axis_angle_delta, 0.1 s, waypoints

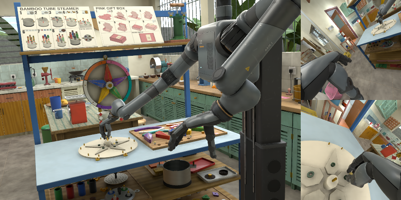R 604 -527 874, 0 0 -100, 79 -61 0, 4, tips 17 38 123, 25 59 125, 6 57 124, -13 42 57. L 300 368 1083, 18 -10 -98, -86 47 -20, 96, tips 17 13 122, 29 -106 123, 6 -107 125, -18 -107 121. Base. Camera 504 1133 1381, -11 -98 -18, -99 12 -7

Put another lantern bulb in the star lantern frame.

right position: -0.1 0.0 0.0; rotation: -0.17 -0.79 -0.59 0.2; gripper: 0.0; thumb: 0.1 1.1 -0.4; index: -0.1 -0.7 -0.2; middle: 0.0 -0.6 -0.3; ring: 0.0 -0.1 0.1
left position: 0.1 0.0 -0.1; rotation: 0.47 0.83 -0.29 0.4
base: 0.0 0.0 0.0
